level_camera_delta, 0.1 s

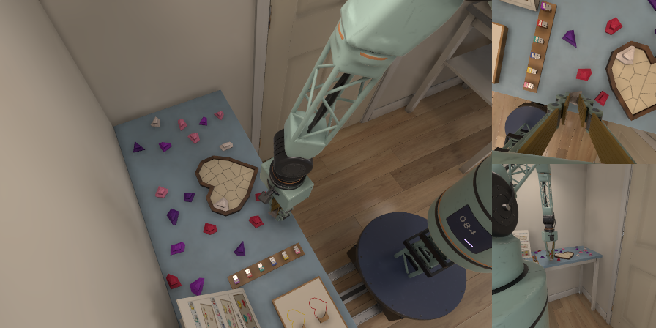R 106 939 376, 0 100 0, -54 0 84, 22. Base. Camera 986, 1 87 50, 100 -1 0

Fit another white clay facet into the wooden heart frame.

R481480506500513500495 B500500500
